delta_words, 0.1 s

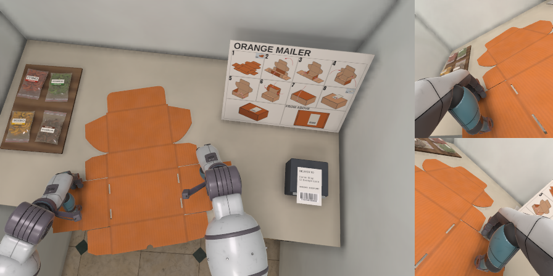R 0 990 207, 2 99 -12, -20 12 97, 55, tips 21 20 153, 30 95 155, 6 96 154. L -426 988 121, 3 99 -11, 21 -11 -97, 55, tips 21 -20 153, 30 -95 155, 6 -96 154. Base. Camera 1895, 0 95 31, 100 0 0

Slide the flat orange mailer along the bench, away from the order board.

R down 3 away 1 tipaway 0 open 1t500500500i500500500m500500500 L down 3 away 1 tipaway 0 open 1t500500500i500499500m500500500 B502500500
